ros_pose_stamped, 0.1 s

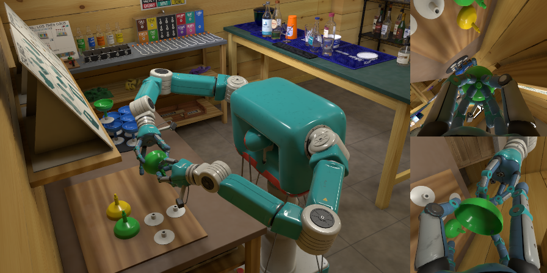R 530 11 217, 16 85 -51, 88 11 46, 76, tips 0 -48 123, 82 0 120, 0 41 123, -79 0 120. L 523 68 210, 41 -86 -30, 90 44 -1, 15, tips 0 15 122, 14 0 122, 0 -14 122, -14 0 122. Base. Camera 802 993 871, -37 -79 -49, -89 45 -5
right_pose: {position: {x: 0.5303, y: 0.0105, z: 0.2169}, orientation: {x: -0.489, y: -0.717, z: -0.456, w: 0.197}}
right_gripper: {position: 0.0755}
right_thumb: {thumb_x: 0.0000, thumb_y: -0.0482, thumb_z: 0.1230}
right_index: {index_x: 0.0817, index_y: 0.0000, index_z: 0.1196}
right_middle: {middle_x: 0.0000, middle_y: 0.0408, middle_z: 0.1228}
right_ring: {ring_x: -0.0794, ring_y: 0.0000, ring_z: 0.1199}
left_pose: {position: {x: 0.5229, y: 0.0685, z: 0.2098}, orientation: {x: 0.425, y: 0.684, z: -0.318, w: 0.501}}
left_gripper: {position: 0.0150}
left_thumb: {thumb_x: 0.0000, thumb_y: 0.0148, thumb_z: 0.1219}
left_index: {index_x: 0.0144, index_y: 0.0000, index_z: 0.1224}
left_middle: {middle_x: 0.0000, middle_y: -0.0136, middle_z: 0.1224}
left_ring: {ring_x: -0.0137, ring_y: 0.0000, ring_z: 0.1224}
base: {forward: 0.0000, left: 0.0000, turn_left: 0.000}

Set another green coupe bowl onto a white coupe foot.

right_pose: {position: {x: 0.5311, y: 0.0045, z: 0.2174}, orientation: {x: -0.481, y: -0.722, z: -0.455, w: 0.198}}
right_gripper: {position: 0.0604}
right_thumb: {thumb_x: 0.0000, thumb_y: -0.0369, thumb_z: 0.1223}
right_index: {index_x: 0.0829, index_y: 0.0000, index_z: 0.1185}
right_middle: {middle_x: 0.0000, middle_y: 0.0262, middle_z: 0.1201}
right_ring: {ring_x: -0.0763, ring_y: 0.0000, ring_z: 0.1221}
left_pose: {position: {x: 0.5193, y: 0.0825, z: 0.2103}, orientation: {x: 0.425, y: 0.684, z: -0.318, w: 0.501}}
left_gripper: {position: 0.0327}
left_thumb: {thumb_x: 0.0000, thumb_y: 0.0248, thumb_z: 0.1229}
left_index: {index_x: 0.0244, index_y: 0.0000, index_z: 0.1234}
left_middle: {middle_x: 0.0000, middle_y: -0.0236, middle_z: 0.1234}
left_ring: {ring_x: -0.0237, ring_y: 0.0000, ring_z: 0.1234}
